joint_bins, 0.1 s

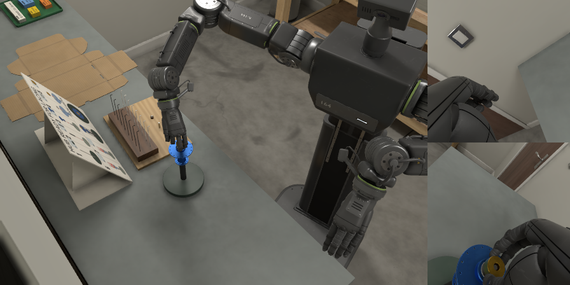R joints -28 104 17 103 128 -50 -51, 459 -369 198, -1 -2 -100, 58 82 -2, 18, tips 14 28 103, 20 58 105, 5 59 105, -8 33 52, -17 33 47. L joints 129 43 -114 107 85 -68 64, 546 160 347, 0 0 -100, -100 0 0, 81, tips 13 10 103, 18 -89 104, 3 -90 105, -11 -90 102, -24 -88 86. Torso joints 783. Base. Camera 1061 201 1155, -52 -39 -76, -60 80 0

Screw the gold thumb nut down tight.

132 144 113 138 108 149 177 9 128 128 128 128 128 128 128 128 128 128 128 128 128 128 127 128 128 128 127 128 128 128 255 128 128 128 128 128 128 128 128 128 128 128 128 128 128 128 128 128 128 128
